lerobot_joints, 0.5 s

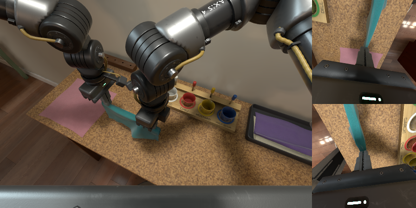R joints 107 -5 -102 122 -70 8 154, 345 9 988, 0 0 -100, 88 -47 0, 2. L joints 114 24 -120 124 -62 8 67, 437 178 986, 0 0 -100, -88 48 0, 2. Torso joints 756. Base. Head 0 56. Camera 121 0 1440, 56 0 -83, 0 -100 0
{"right_j1.pos": 107.4, "right_j2.pos": -4.5, "right_j3.pos": -101.5, "right_j4.pos": 121.8, "right_j5.pos": -69.9, "right_j6.pos": 7.8, "right_j7.pos": 154.1, "right_grip.pos": 2, "left_j1.pos": 114.4, "left_j2.pos": 23.9, "left_j3.pos": -119.6, "left_j4.pos": 123.7, "left_j5.pos": -62.0, "left_j6.pos": 8.5, "left_j7.pos": 67.3, "left_grip.pos": 2, "t1.pos": 755.9, "forward.pos": 0.0, "left.pos": 0.0, "turn_left.pos": 0.0, "pan.pos": 0.1, "tilt.pos": 56.1}

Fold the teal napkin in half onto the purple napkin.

{"right_j1.pos": 110.3, "right_j2.pos": 1.3, "right_j3.pos": -100.2, "right_j4.pos": 125.3, "right_j5.pos": -70.6, "right_j6.pos": 10.7, "right_j7.pos": 144.3, "right_grip.pos": 0, "left_j1.pos": 117.5, "left_j2.pos": 21.5, "left_j3.pos": -117.3, "left_j4.pos": 125.7, "left_j5.pos": -62.1, "left_j6.pos": 11.6, "left_j7.pos": 80.3, "left_grip.pos": 1, "t1.pos": 756.7, "forward.pos": 0.0, "left.pos": 0.0, "turn_left.pos": 0.0, "pan.pos": 0.1, "tilt.pos": 56.0}
